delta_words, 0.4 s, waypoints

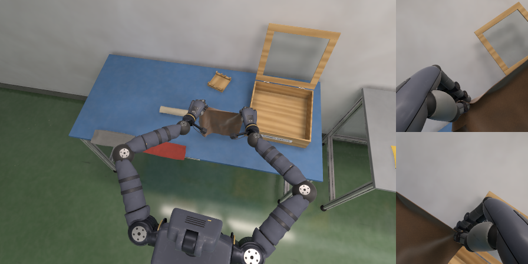R 198 1147 719, -10 76 64, -2 -64 77, 0, tips 15 41 125, 22 52 126, 4 48 126, -13 47 122, -27 48 109. L 1 1145 760, 35 76 54, -31 64 -70, 0, tips 14 -40 124, 22 -49 125, 4 -49 125, -12 -47 122, -28 -49 110. Base. Camera 2341, -3 88 47, 100 4 0

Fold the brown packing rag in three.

R right 16 down 6 away 47 tipaway 0t502519493i499488496m500494497r500501500l500501500 L right 15 down 5 away 47 tipaway 0t504482493i499511496m501505497 B500500500
